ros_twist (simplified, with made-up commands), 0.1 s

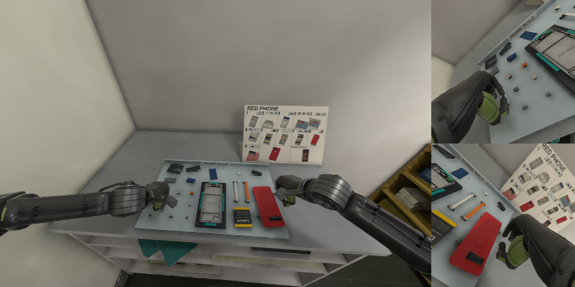R 425 -214 71, 1 0 -100, 99 14 1, 5, tips 17 33 106, 18 61 108, 6 44 75, -10 40 66, -21 39 60. L 389 221 40, 0 0 -100, -100 -1 0, 0, tips 18 -36 106, 19 -56 108, 7 -43 69, -10 -41 61, -21 -40 55. Base. Camera 108 7 558, 79 6 -61, 7 -100 0

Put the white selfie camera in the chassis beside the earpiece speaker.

right_twist: {linear: {x: 0.000, y: 0.000, z: 0.000}, angular: {x: 0.00, y: 0.00, z: 0.00}}
right_gripper: {position: 0.005}
right_thumb: {thumb_x: 0.000, thumb_y: 0.000, thumb_z: 0.000}
right_index: {index_x: 0.000, index_y: 0.000, index_z: 0.000}
right_middle: {middle_x: 0.000, middle_y: 0.000, middle_z: 0.000}
right_ring: {ring_x: 0.000, ring_y: 0.000, ring_z: 0.000}
right_little: {little_x: 0.000, little_y: 0.000, little_z: 0.000}
left_twist: {linear: {x: 0.113, y: -0.170, z: 0.006}, angular: {x: 0.00, y: 0.00, z: 0.00}}
left_gripper: {position: 0.000}
left_thumb: {thumb_x: 0.000, thumb_y: 0.000, thumb_z: 0.000}
left_index: {index_x: 0.000, index_y: 0.000, index_z: 0.000}
left_middle: {middle_x: 0.000, middle_y: 0.000, middle_z: 0.000}
left_ring: {ring_x: 0.000, ring_y: 0.000, ring_z: 0.000}
left_little: {little_x: 0.000, little_y: 0.000, little_z: 0.000}
cmd_vel: {linear: {x: 0.000, y: 0.000}, angular: {z: 0.00}}
